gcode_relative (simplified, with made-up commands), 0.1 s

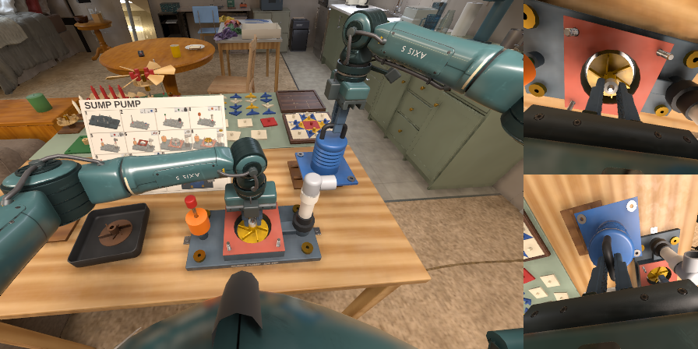R 576 -235 251, 0 1 -100, -100 0 0, 12. L 422 -7 79, 0 -1 -100, -1 -100 1, 21. Base. Camera 113 -7 546, 71 -6 -70, -8 -100 0

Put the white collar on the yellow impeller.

T1 G91 G1 X0.0 Y0.0 Z0.0 A0.0 B0.0 C0.0 S0.0
T2 G91 G1 X0.0 Y0.0 Z-0.4 A0.0 B0.0 C0.0 S12.5
